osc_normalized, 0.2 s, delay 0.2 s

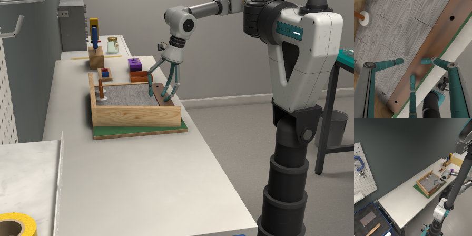R 268 -475 46, 29 -5 -95, -94 16 -30, 52, tips 0 -36 199, 28 14 197, -26 14 197. Base. Camera 782 961 614, -35 -85 -40, -93 37 1

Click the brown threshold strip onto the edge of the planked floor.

[-0.002, 0.000, -0.003, 0.000, 0.000, 0.000, 0.21, 0.000, 0.000, 0.000, 0.019, 0.023, 0.010, -0.026, 0.023, 0.010, 0.000, 0.000, 0.000]
